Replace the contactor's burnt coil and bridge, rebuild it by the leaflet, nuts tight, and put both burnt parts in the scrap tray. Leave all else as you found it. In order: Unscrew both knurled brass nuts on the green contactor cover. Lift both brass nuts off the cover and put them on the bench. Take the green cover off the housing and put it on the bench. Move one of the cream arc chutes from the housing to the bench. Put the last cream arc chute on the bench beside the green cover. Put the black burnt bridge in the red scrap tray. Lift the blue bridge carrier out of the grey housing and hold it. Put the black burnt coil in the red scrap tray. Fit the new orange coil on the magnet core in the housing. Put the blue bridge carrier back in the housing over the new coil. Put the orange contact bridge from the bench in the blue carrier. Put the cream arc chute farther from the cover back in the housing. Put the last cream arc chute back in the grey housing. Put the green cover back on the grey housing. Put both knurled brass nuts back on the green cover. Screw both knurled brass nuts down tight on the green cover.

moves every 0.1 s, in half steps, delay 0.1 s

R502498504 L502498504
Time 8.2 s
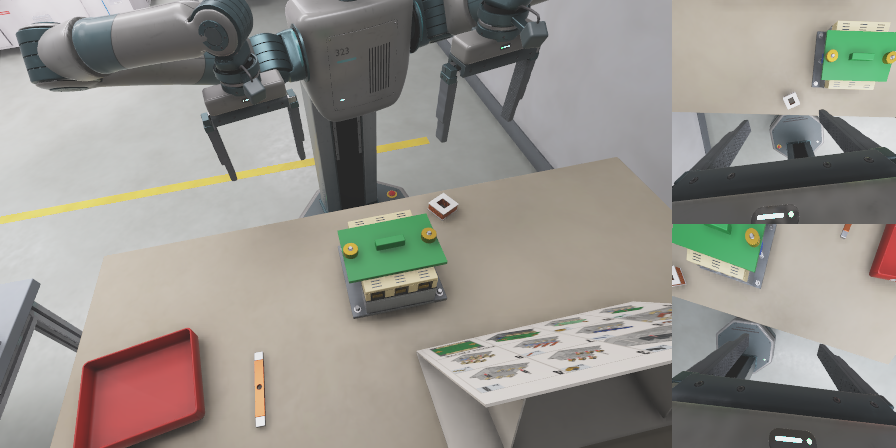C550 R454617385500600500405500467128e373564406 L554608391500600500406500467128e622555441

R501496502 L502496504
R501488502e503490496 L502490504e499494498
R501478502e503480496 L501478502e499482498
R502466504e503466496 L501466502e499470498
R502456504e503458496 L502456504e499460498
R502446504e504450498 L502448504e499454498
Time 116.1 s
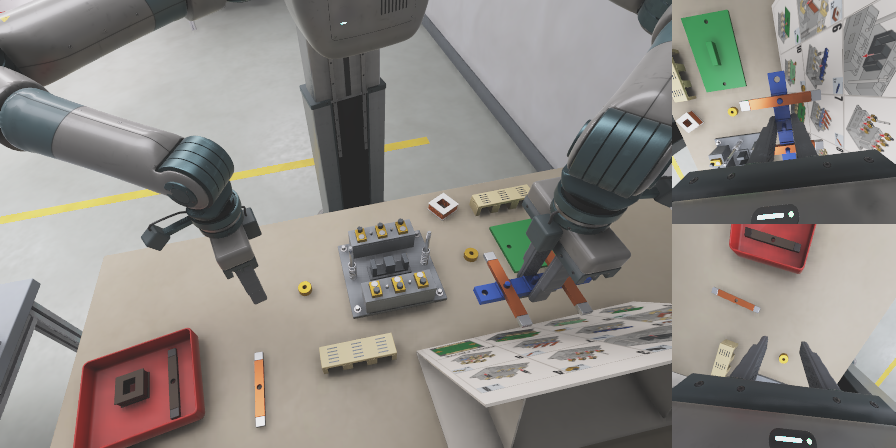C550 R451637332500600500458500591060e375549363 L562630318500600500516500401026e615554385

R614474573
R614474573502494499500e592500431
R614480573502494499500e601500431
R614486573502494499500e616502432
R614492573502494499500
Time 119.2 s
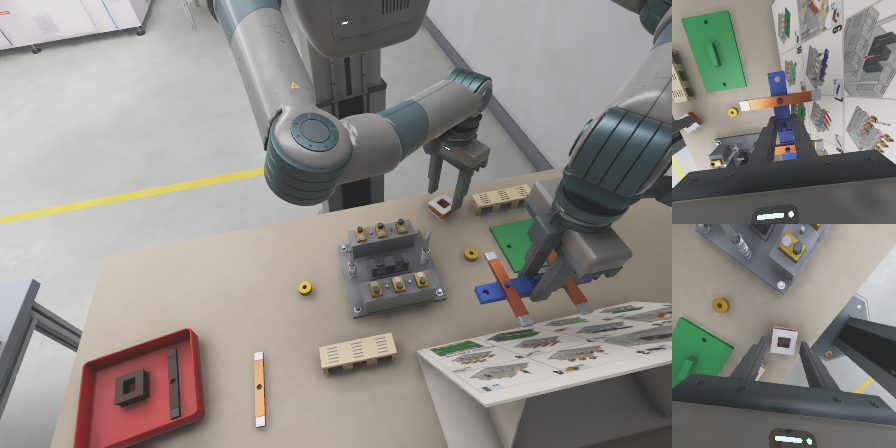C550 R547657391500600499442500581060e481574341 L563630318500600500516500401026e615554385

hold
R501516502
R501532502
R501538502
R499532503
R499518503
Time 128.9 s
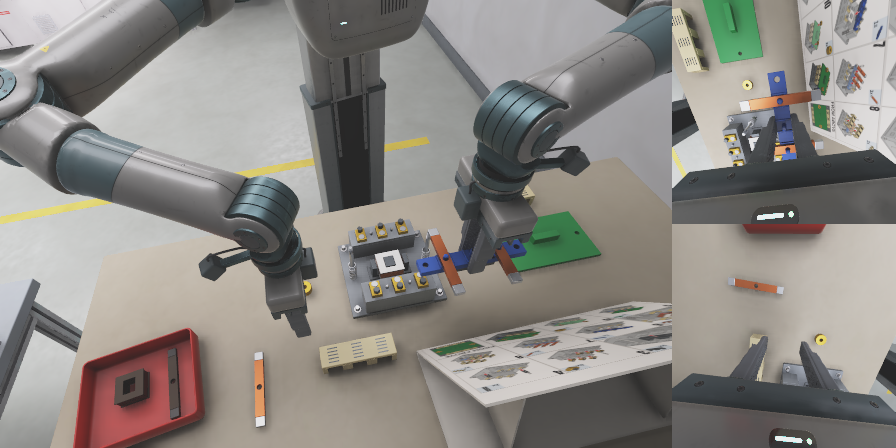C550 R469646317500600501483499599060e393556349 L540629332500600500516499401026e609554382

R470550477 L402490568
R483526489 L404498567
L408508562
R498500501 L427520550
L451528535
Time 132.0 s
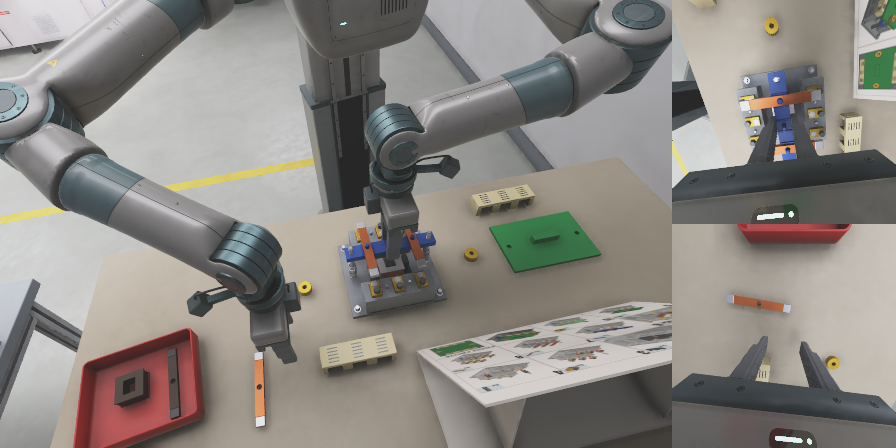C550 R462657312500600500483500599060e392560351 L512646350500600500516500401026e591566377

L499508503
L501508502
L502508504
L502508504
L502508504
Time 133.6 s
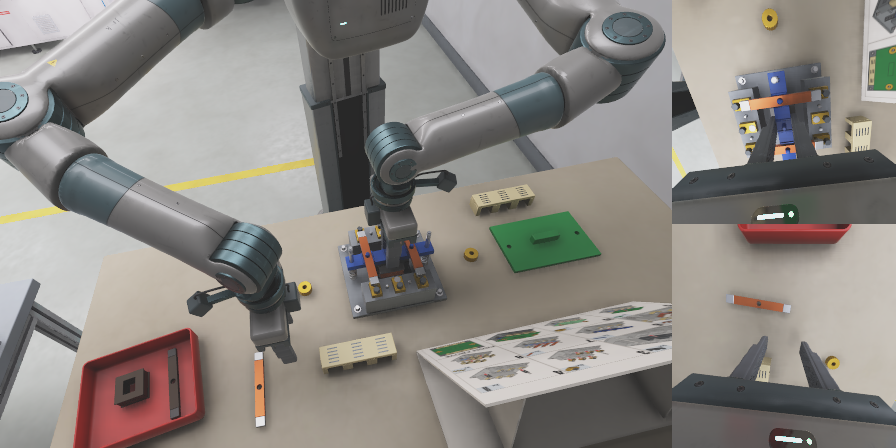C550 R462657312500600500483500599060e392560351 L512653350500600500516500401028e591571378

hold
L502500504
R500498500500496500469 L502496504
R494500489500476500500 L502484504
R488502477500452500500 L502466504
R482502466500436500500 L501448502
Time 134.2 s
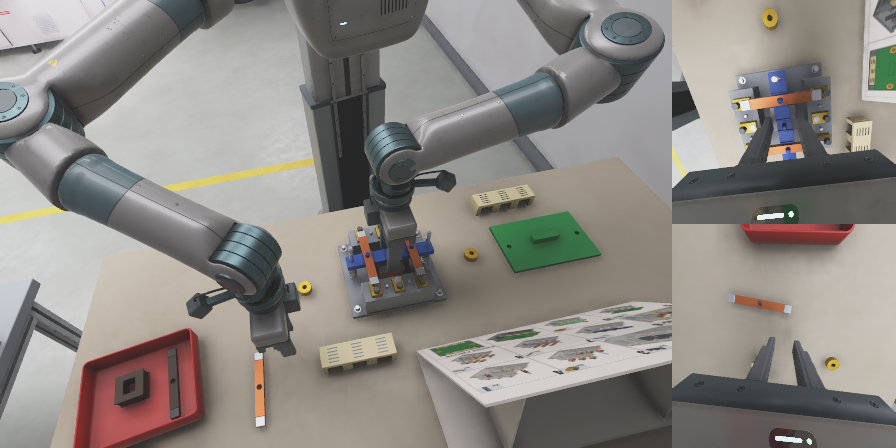C550 R462657311500600500479500598029e392560351 L511652350500600500516500401042e591570378

R482504462500428500500 L501432502
R482504462500426500500 L501420502
R482504462498426501500 L503416505
R480504463498426501500e515494490 L513426511
R480504463500426500500 L527442522
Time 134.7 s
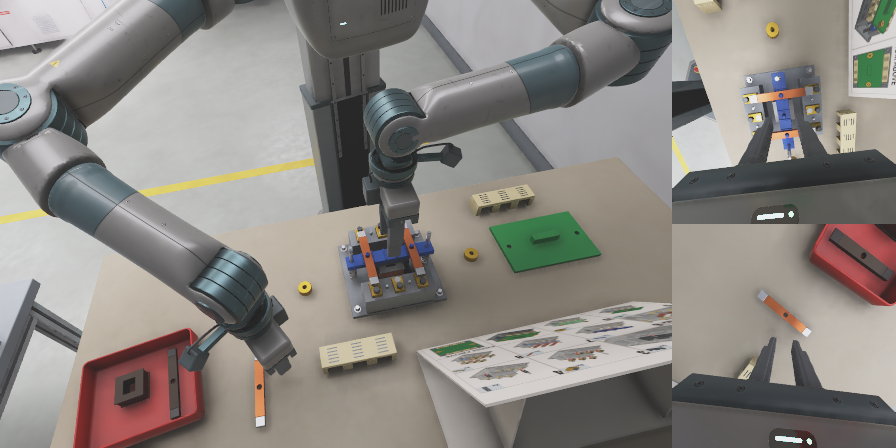C550 R457658302500600500432500574029e393560350 L511638350500600500516500401042e592562377

R480504463500426500500 L551460541
R482504462500426500500 L573472556
R482504462497426499500 L587488570
R482504462497426499500 L594502575
R482504466498430501500 L595512577
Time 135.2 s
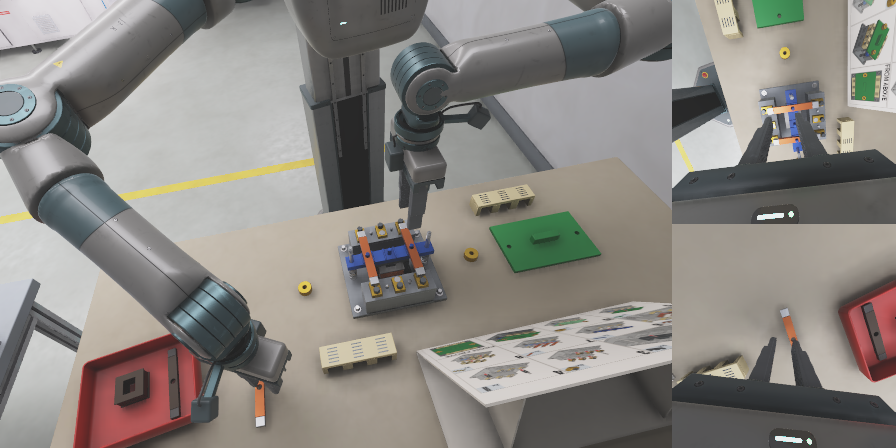C550 R453660293500600501403500525029e396560348 L523629359500600499516499401042e605557381

R484504470498438501500 L595516577e593504552
R488502481498458501500 L592520576
R494500492 L590526572
L584544569
L577558564
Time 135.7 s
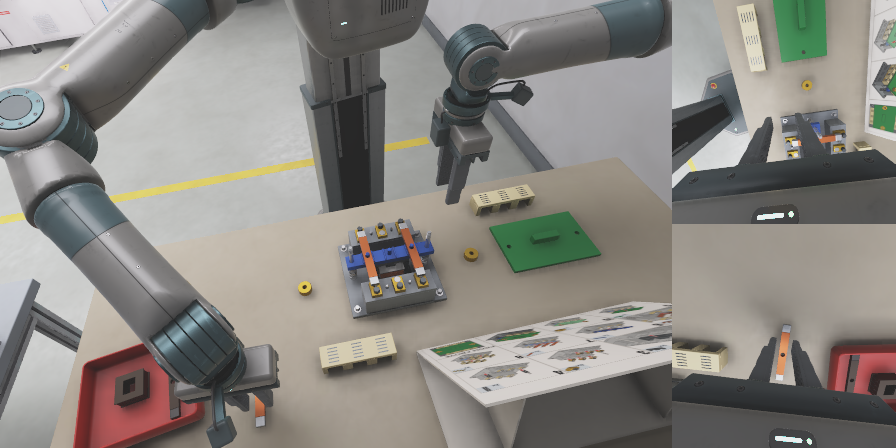C550 R450661287500600500401500485029e398561347 L543633375500600499516499401042e626558393

L569566558
L561564551
L549552542
L536538530
L521520518
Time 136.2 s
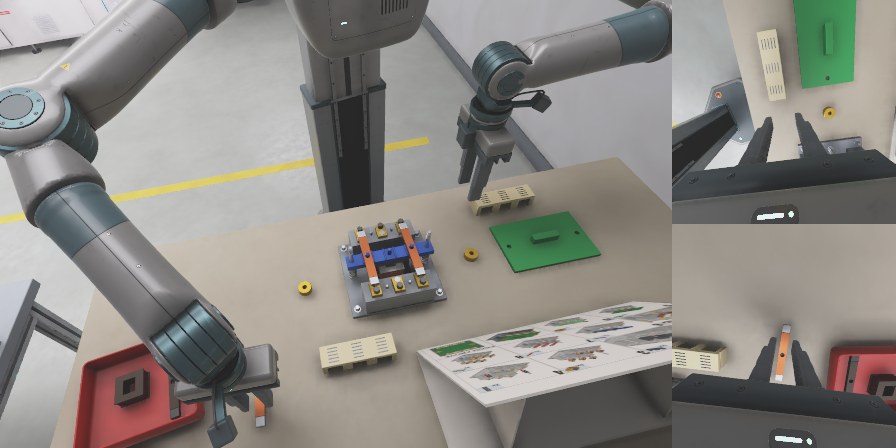C550 R450661287500600500401500485029e398561347 L558646387500600500516500401042e640567406

hold
hold
hold
R499510503
R500522504
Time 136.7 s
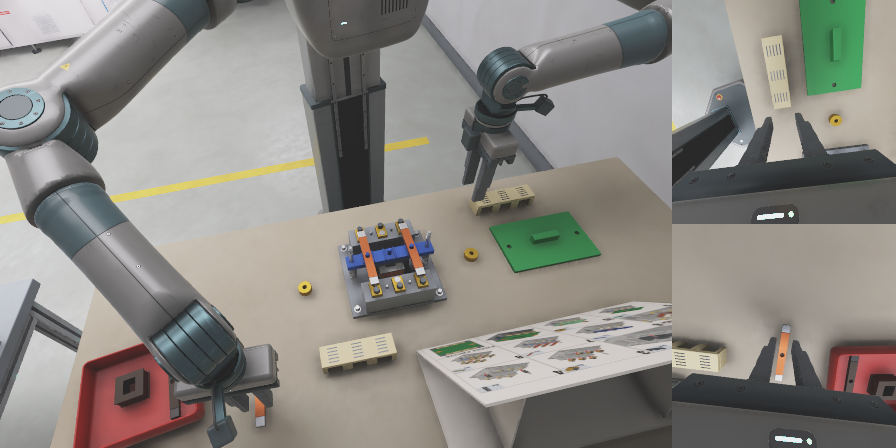C550 R450661287500600500401500485029e398561347 L561649388500600500516500401042e642568409

R500526504
R501520502500500500500
R501512502
hold
hold
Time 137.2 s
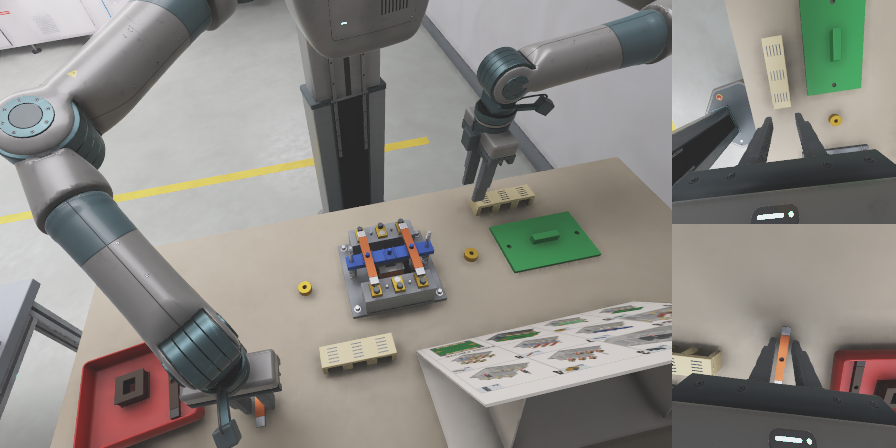C550 R450666287500600500401500485029e399563347 L561649388500600500516500401042e642568409

R501496502500500500478
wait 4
L502500504
hold
hold
R502482504
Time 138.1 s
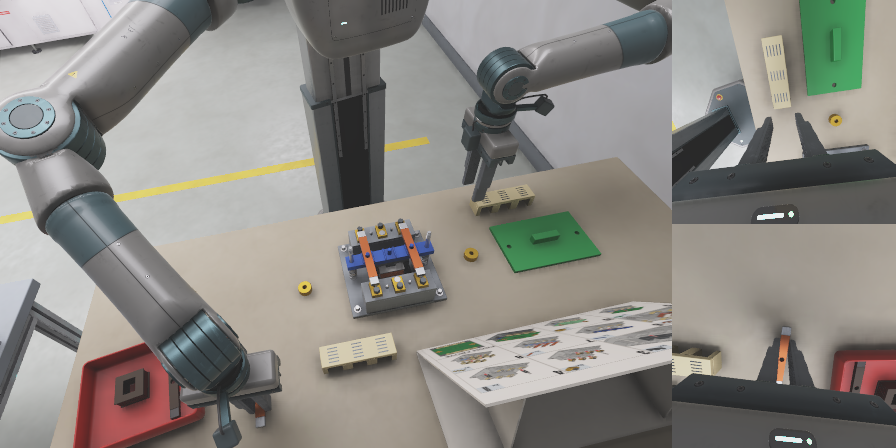C550 R450666287500600500401500485015e399564347 L561649389500600500516500401042e642568409

R504468507
R519448519
R538434537
R559422552e501462493
R570420565
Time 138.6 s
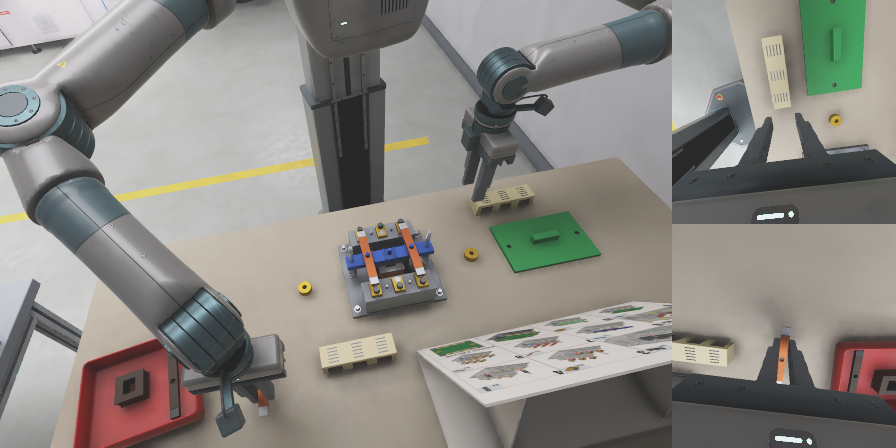C550 R454658291500600499401500485015e397560348 L561649389500600500516500401042e642568409

R578418570
R580420573
R580420573503498501500
R580422573
R583430576
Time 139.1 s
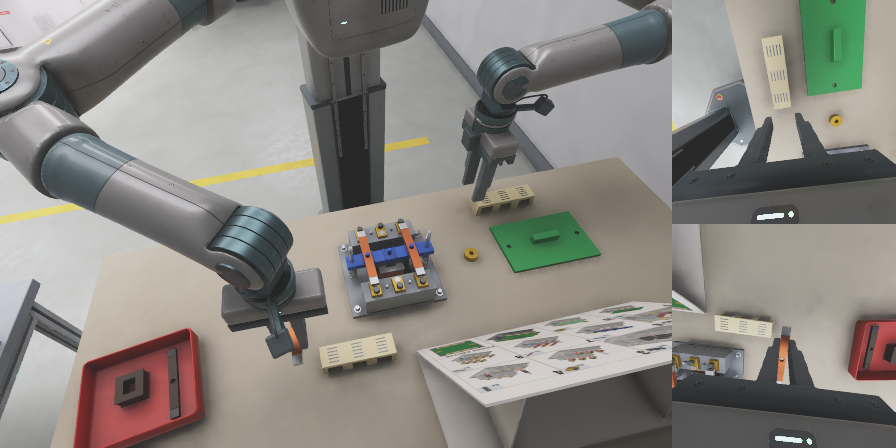C550 R470640306500600499401500485015e397552346 L561649389500600500516500401042e642568409

R588444580e546478476
R592460585e555484471
R595472586e564490471 Le501494497
R596480587e572496469
R598480586502498499500
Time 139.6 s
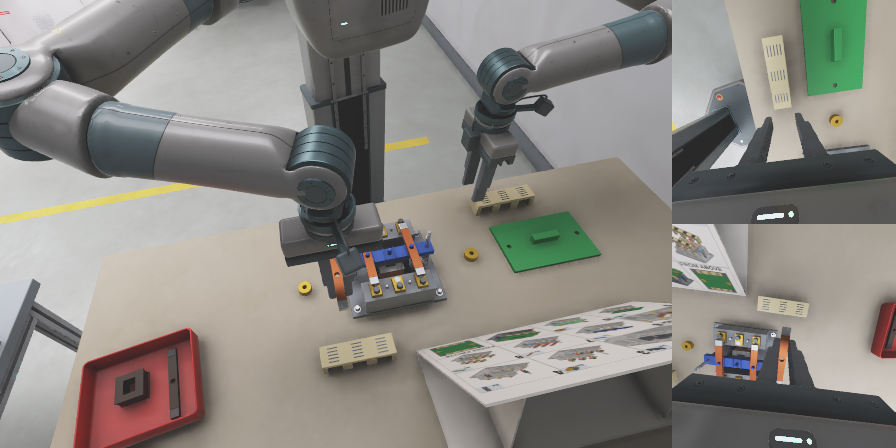C550 R490631323500600500401500485015e407548341 L561649389500600500516500401042e642568409

R595492590
R593502586
R577520572
R559534555
R533548532
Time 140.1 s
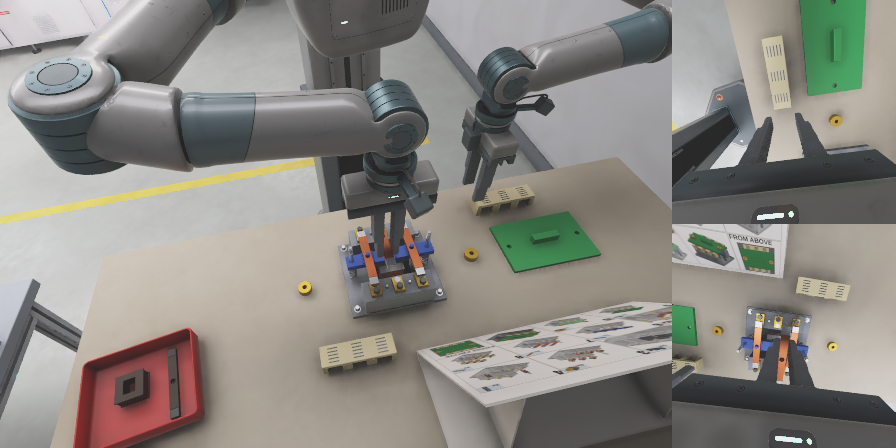C550 R510631341499600500401499484015e425549335 L561649389500600500516500401042e642567409

R513554516
R502548504499500498500
R499536503
R499518503
hold
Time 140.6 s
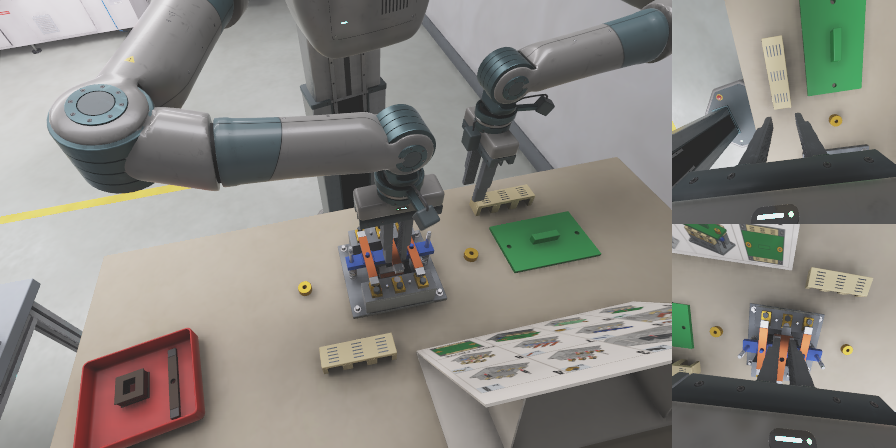C550 R513642343500600500401500484015e430556335 L561649389500600500516500401042e642567409

hold
hold
R499500503
R499504503
R499508503
R499508503
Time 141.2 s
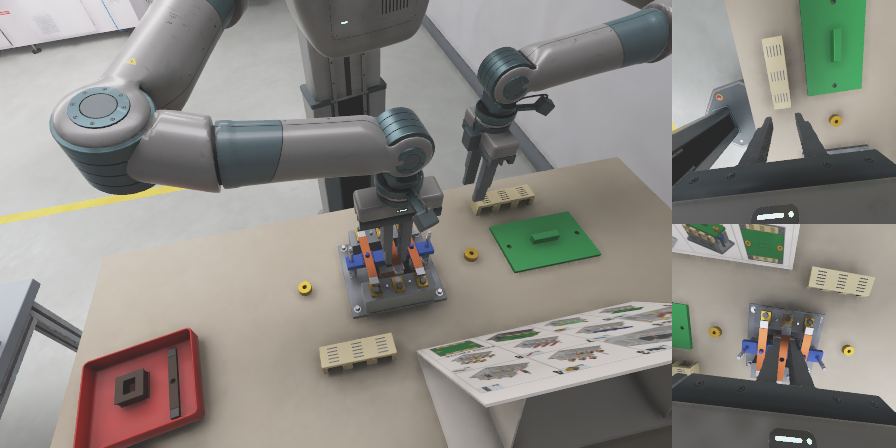C550 R513643343500600500401500484015e430557335 L561649389500600500516500401042e642567409

R499508503e506500499
R500508500
R500508500
R501510502
R499510503
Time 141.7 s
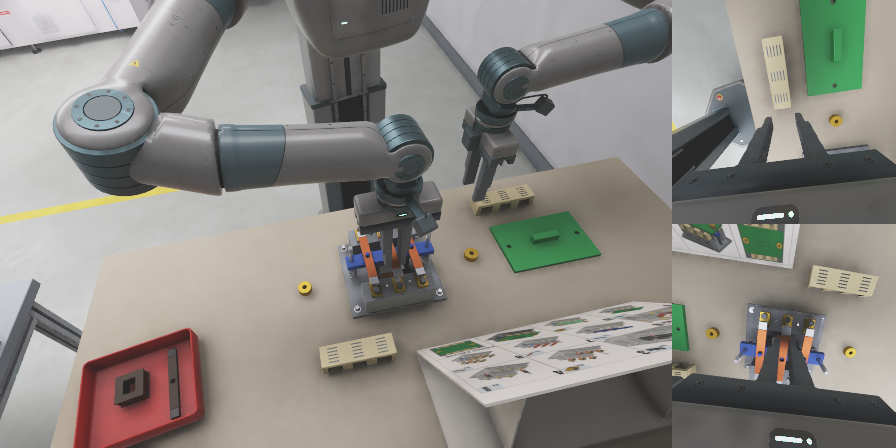C550 R513645343500600500401500484015e430558335 L561649389500600500516500401042e642567409

R499510503
R501508502
R499508503
R499506503
R499504503
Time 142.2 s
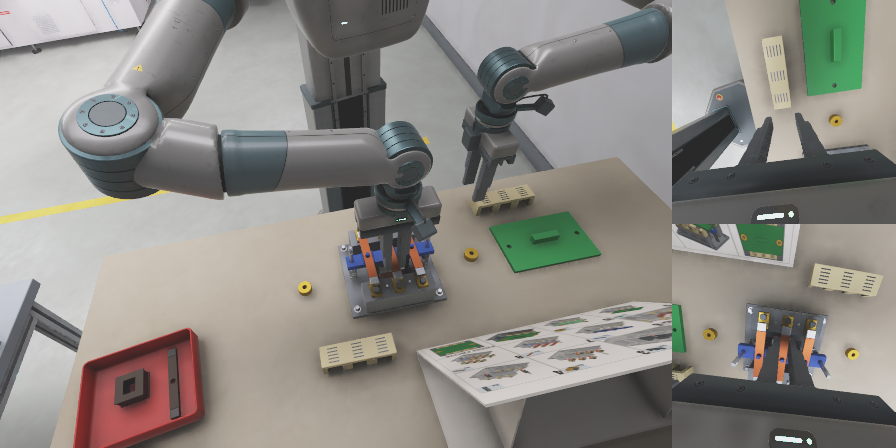C550 R513648343500600500401500484015e431559335 L561649389500600500516500401042e642567409

hold
hold
hold
R499500503500500500514
hold
hold
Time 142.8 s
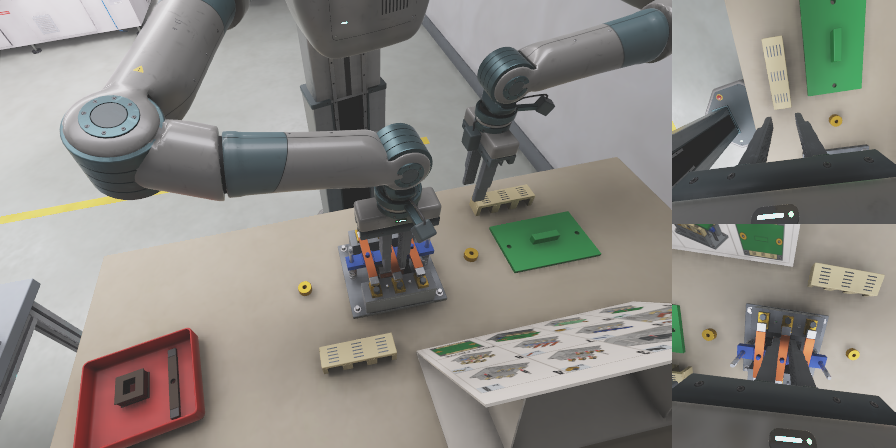C550 R513648343500600500401500484030e431560335 L561649389500600500516500401042e642567409

hold
R501496502
R501478502
R501456502
R499430503
R498414501500502500527
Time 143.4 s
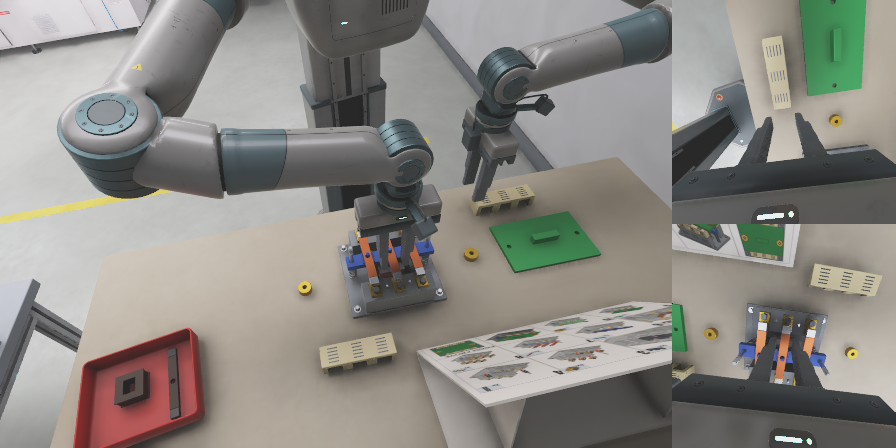C550 R513646343500600500401500484029e430558335 L561649389500600500516500401042e642567409

R492420489500516500500
R483436473500534500500
R469458446501554502500
R457474423500570500500
R449492407500578500500e458492511
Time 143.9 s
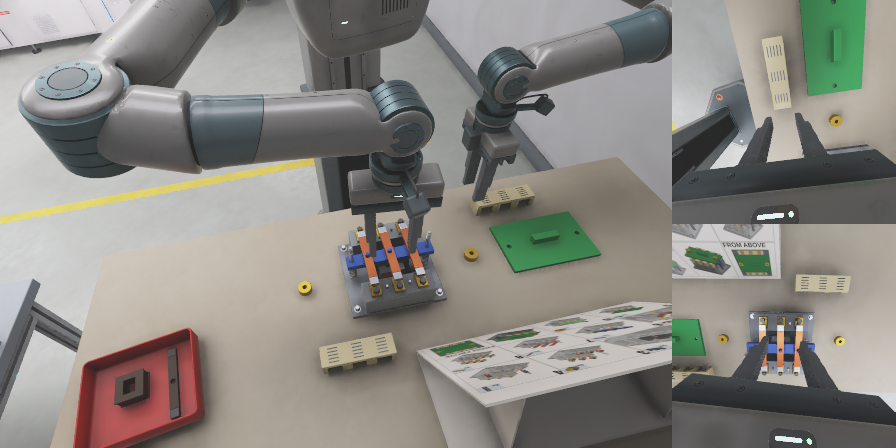C550 R510631339500600500400500501056e426550335 L561649389500600500516500401042e642567409

R446504402500580500500
R446512402500582500500
R448516405498580501500
R452524414498574501500
R460530428498566501500
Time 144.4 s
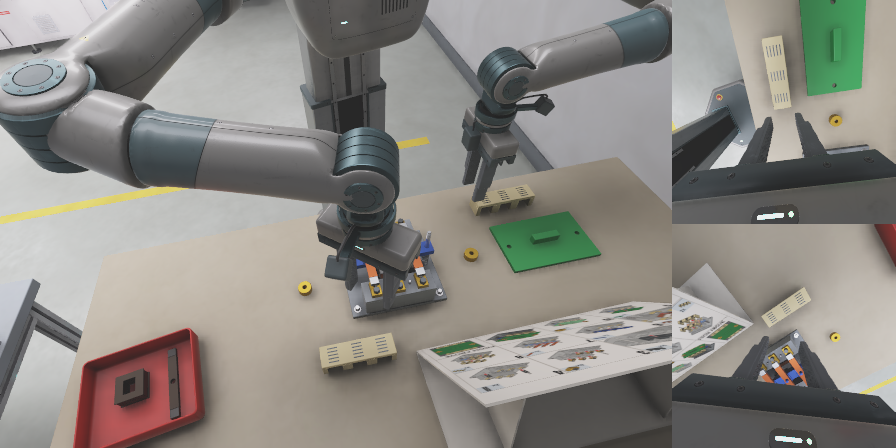C550 R499631317500600501419500559056e417550337 L561649389500600500516500401042e642567409

R473540453498556501500
R487552475498550501500
R496572493498556501500
R499586498497564499500
R498582501497560499500e514542501
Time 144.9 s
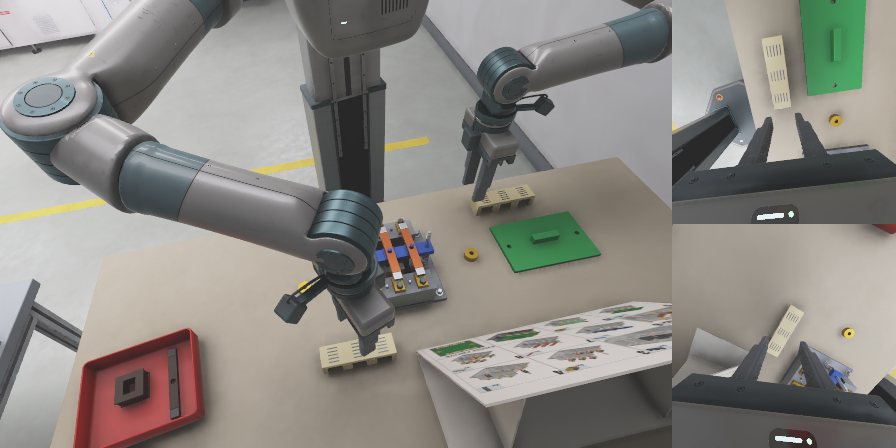C550 R493642307500600501454499589056e416556338 L561649389500600500516500401042e642567409

R499564503497546499500
R501536502498526501500
R502514504500512500500
hold
hold
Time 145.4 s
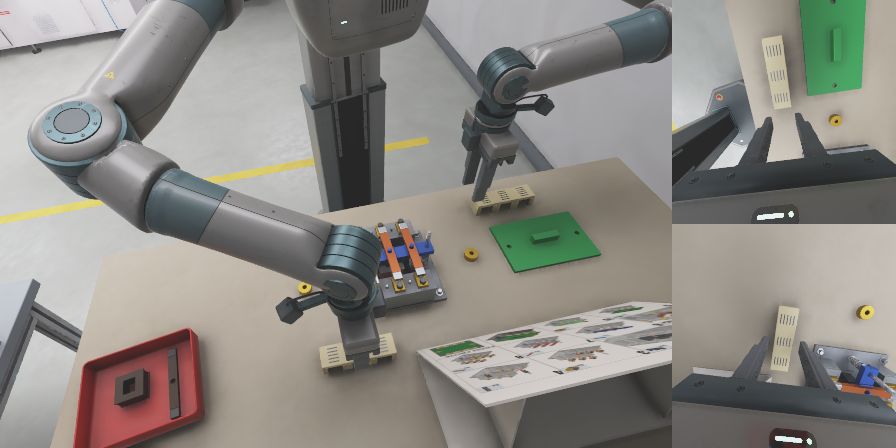C550 R493655307500600500484500599056e418562339 L561649389500600500516500401042e642567409

hold
R499512503
R499526503
R499532503
R499526503
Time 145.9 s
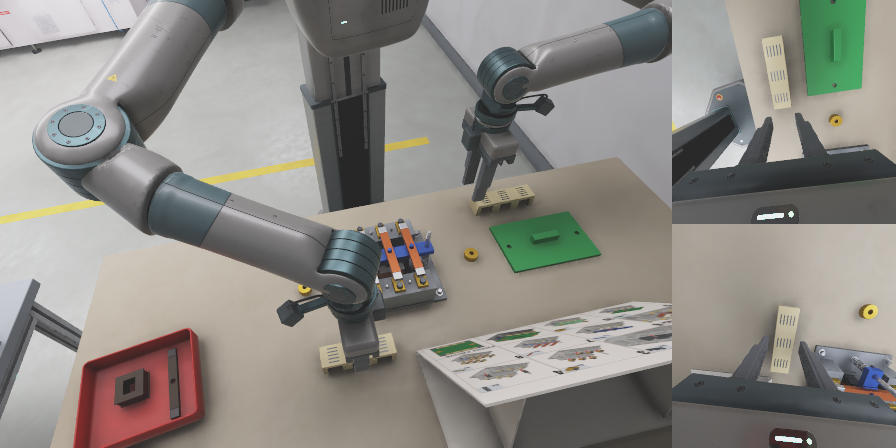C550 R493658307500600500484500599056e418563339 L561649389500600500516500401042e642567409

R499516503
hold
R501500502
R501498502498500501470
hold
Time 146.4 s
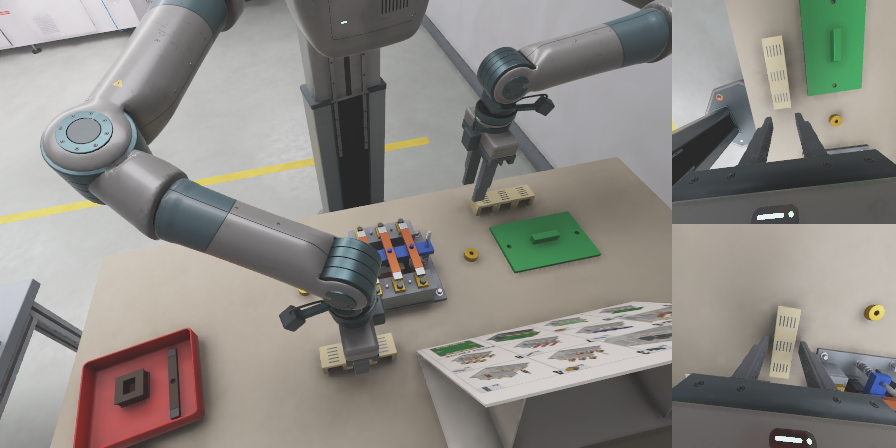C550 R493661307500600500484500599051e419565339 L561649389500600500516500401042e642567409

hold
hold
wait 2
R499482503
R499464503500500500500
R501432502
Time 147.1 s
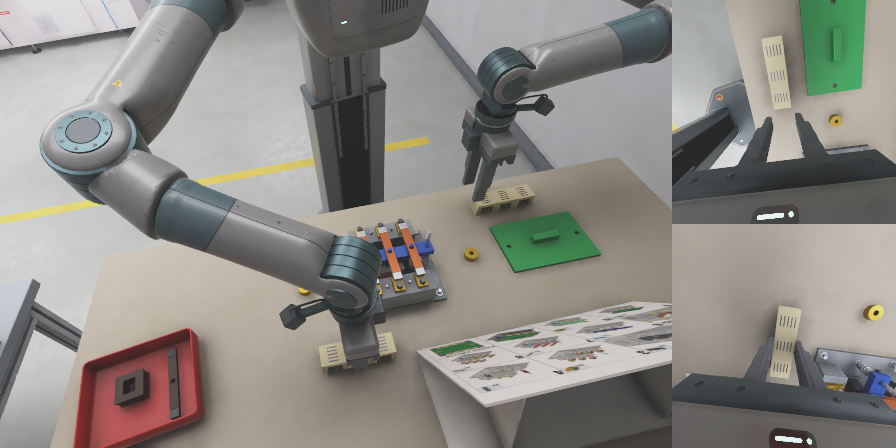C550 R493660307500600500484500599037e419565339 L561649389500600500516500401042e642567409

R502404504
R502384504
R503378505
R506390511
R513406520
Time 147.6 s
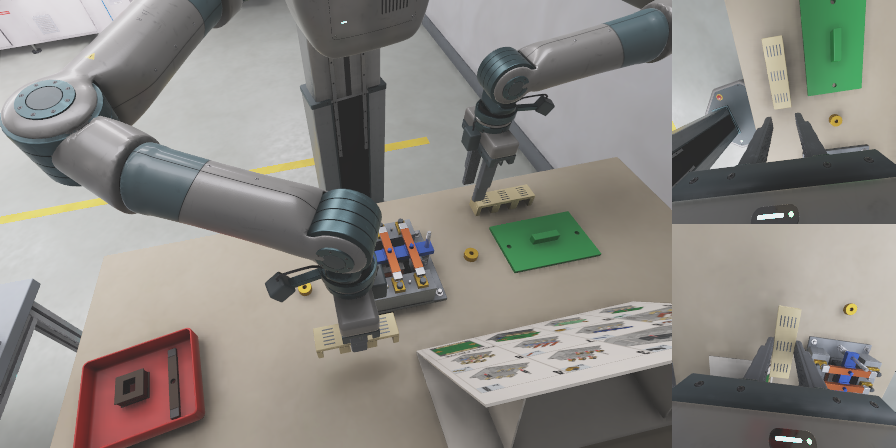C550 R493638307500600500484500599037e416556338 L561649389500600500516500401042e642567409

R526430536
R540448554e522470491
R554460573
R565466588
R571482596500498500500
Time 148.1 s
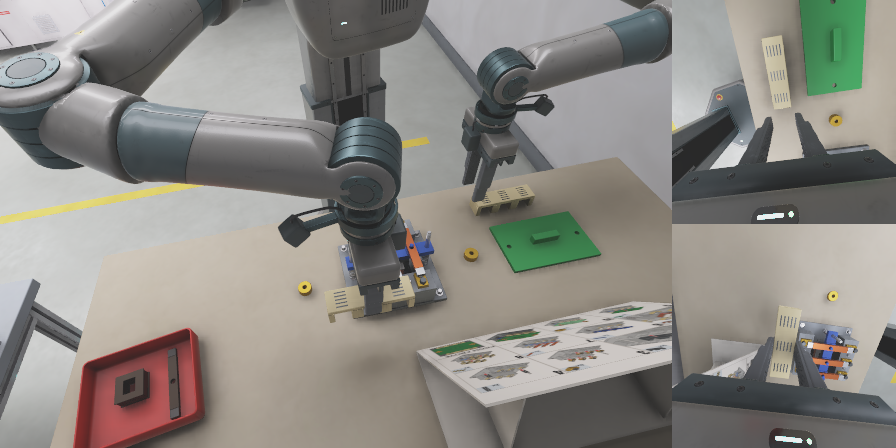C550 R501625317500600500484500599037e418548337 L561649389500600500516500401042e642567409

R569500592
R556520577
R540534554
R520548530
R507554512
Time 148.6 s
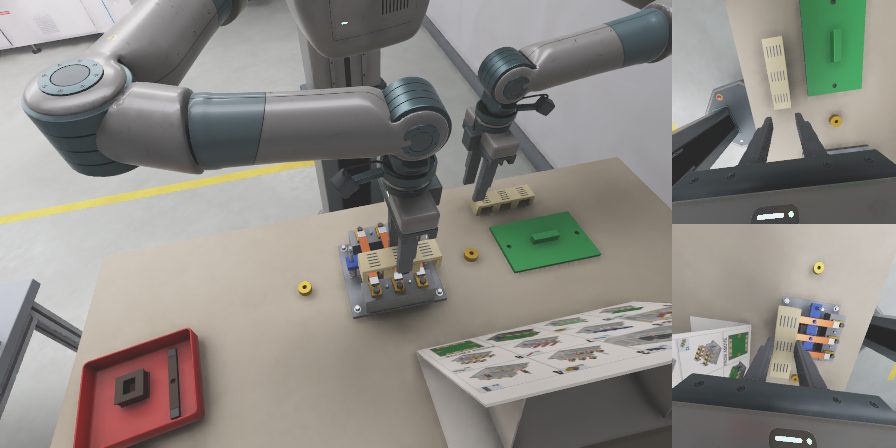C550 R514628333500600499483500599037e429549334 L561649389500600500516500401042e642567409

R500552504
R499542503
R499530503
R499520503
R501510502
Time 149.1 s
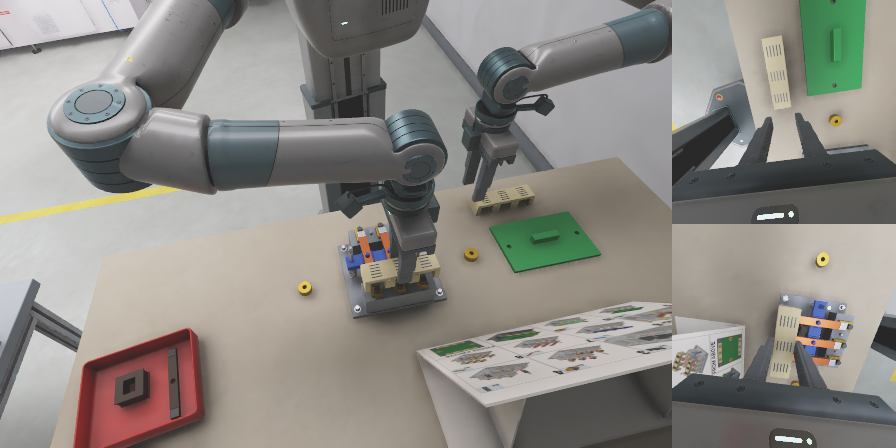C550 R514638334500600500484500599037e430556334 L561649389500600500516500401042e642567409

hold
hold
R499498503
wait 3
R499500503
R499504503
R499508503
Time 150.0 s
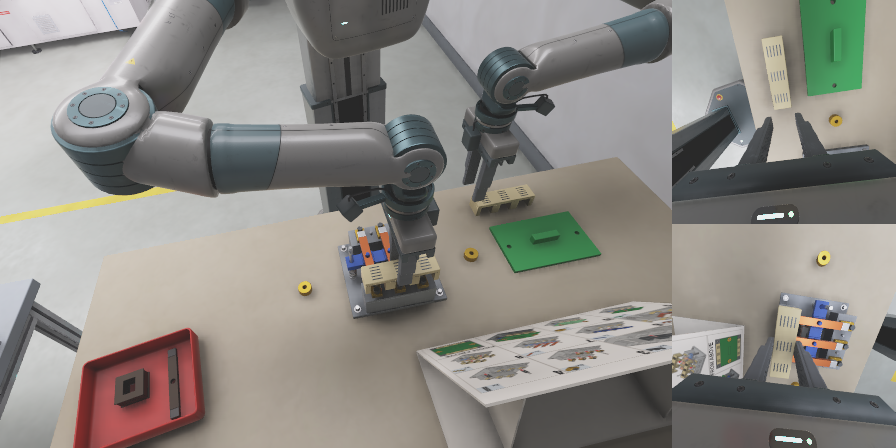C550 R514639334500600500483500599037e431557335 L561649389500600500516500401042e642567409

R499510503
R499510503
R499510503
R499510503
R498510501
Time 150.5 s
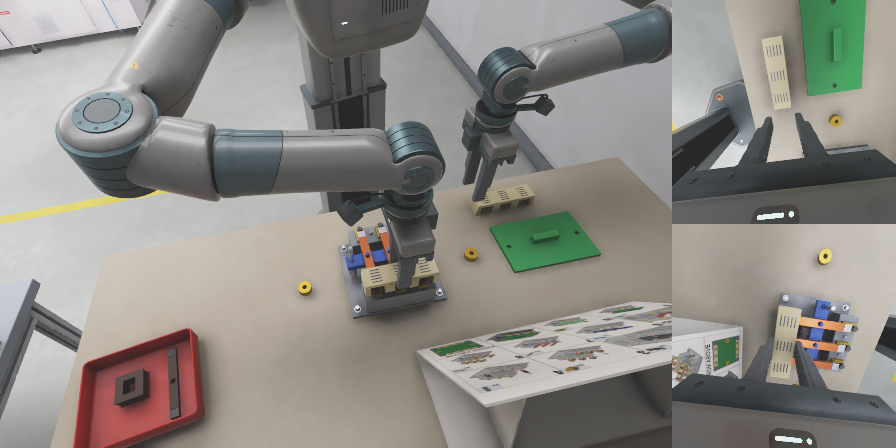C550 R514642334500600500483500599037e431559335 L561649389500600500516500401042e642567409

R498510501
R499510503
R501510502
R501510502
R501508502
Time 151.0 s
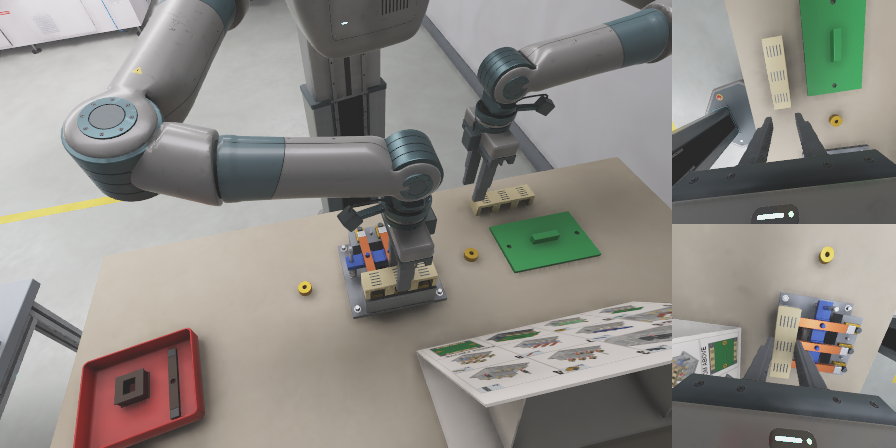C550 R514645334500600500483500599037e431560335 L561649389500600500516500401042e642567409

R499504503
hold
hold
R499500503500500500519
hold
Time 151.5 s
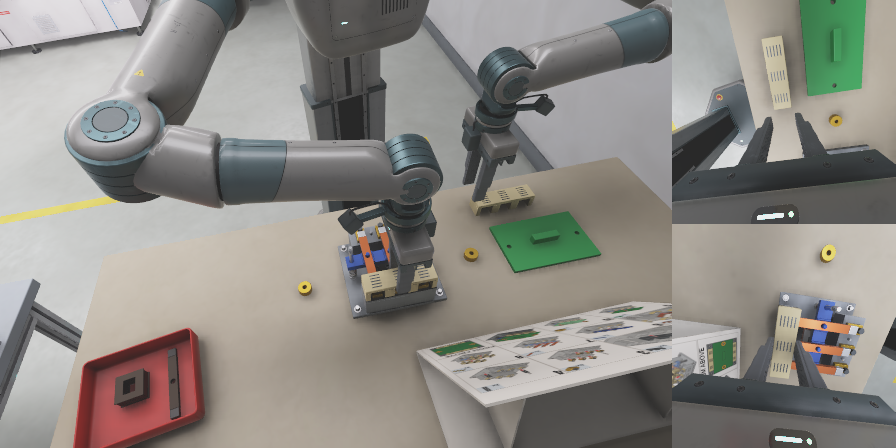C550 R514646334500600500483500599037e431561335 L561649389500600500516500401042e642567409

hold
hold
R501488502 L511502503500500500514
R499472503e501482497 L533508507
R501450502e500468496 L563516512
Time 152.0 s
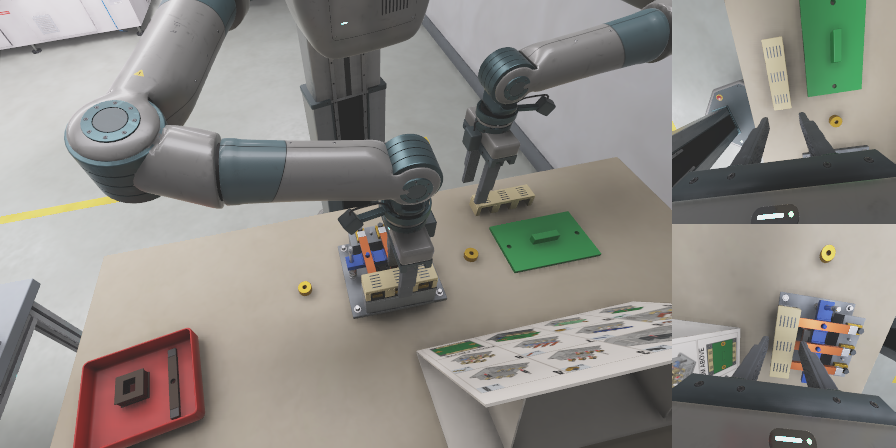C550 R514646334500600500483500599056e431561335 L562650389500600500516500401056e642567409

R499432503e497456495 L586522518
R498428496e494462497 L589522519
R490436485e490466498 L575518517
R476452459e480470501 L549512511
R459468427e469480505
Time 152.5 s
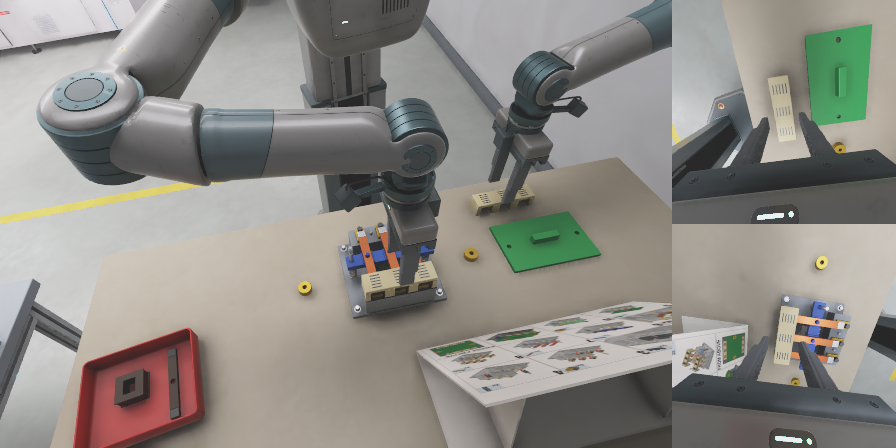C550 R514632333500600500483500599056e429553334 L579654392500600500516500401056e653566424

R447484404e464492508 L505500502
R441504393e468500508
R442520395
R449532403
R455544415
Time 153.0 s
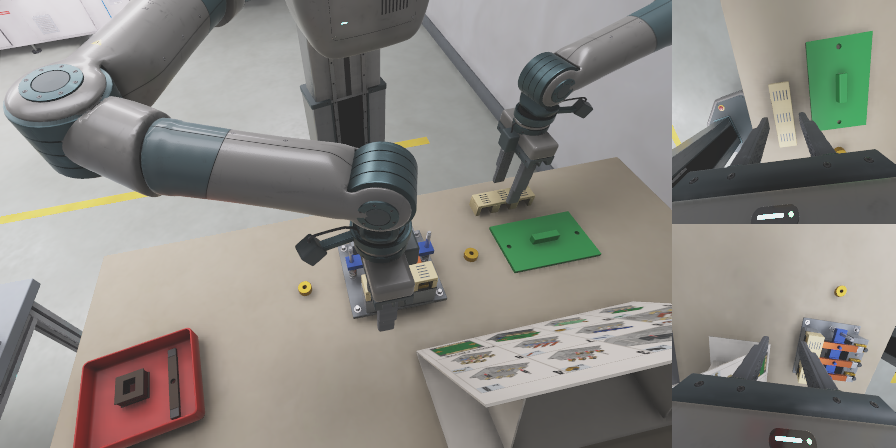C550 R502632311500600501483499599056e422551336 L581655392500600500516500401056e655566426

R464562433
R471568450
R479560464
R486540478
hold
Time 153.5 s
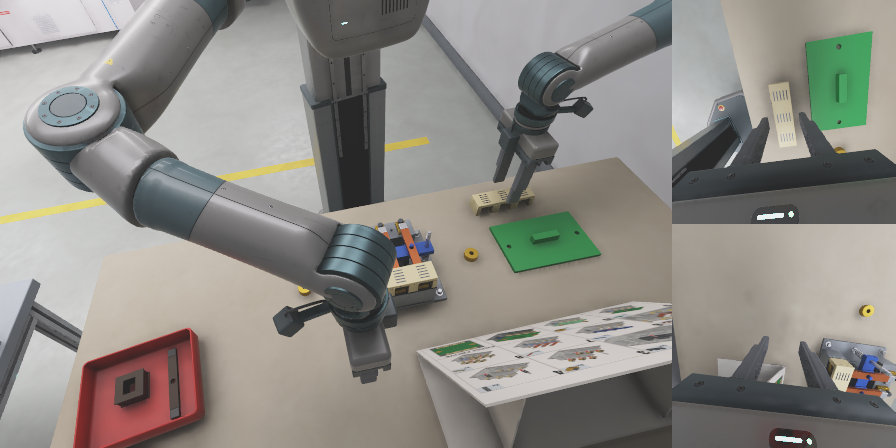C550 R495645298500600501483499599056e422557337 L581655392500600500516500401056e655566426

hold
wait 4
L498500501
hold
hold
hold
